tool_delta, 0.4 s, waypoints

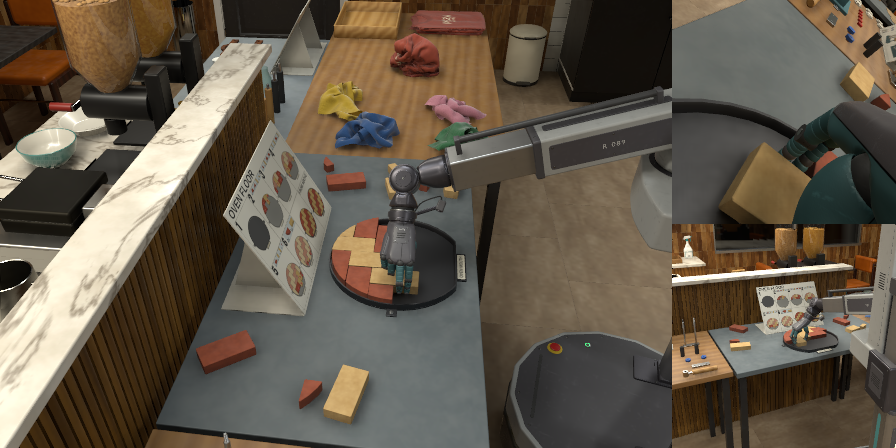R 139 921 1036, 0 100 0, -16 0 -99, 49, tips 15 16 122, 23 79 123, 6 79 123, -8 29 64, -17 31 57. Base. Camera 1745, -1 59 81, 100 2 0

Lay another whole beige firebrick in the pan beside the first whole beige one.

R498500501500500500488t500499500i500500500m500500500l501500501 B500500500
